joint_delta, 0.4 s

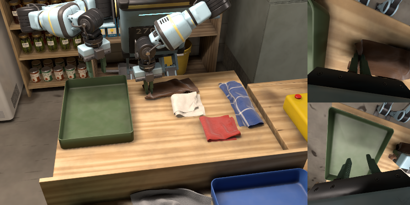R joints 133 58 -87 115 101 -100 28, 453 -280 153, 0 -2 -100, -50 87 -1, 45. L joints 142 -7 -119 92 115 -62 92, 418 -78 14, -2 4 -100, -10 99 4, 8. Torso joints 368. Base. Camera 1527 -199 832, -78 10 -62, 14 99 -1

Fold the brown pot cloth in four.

L504506503507500500501501
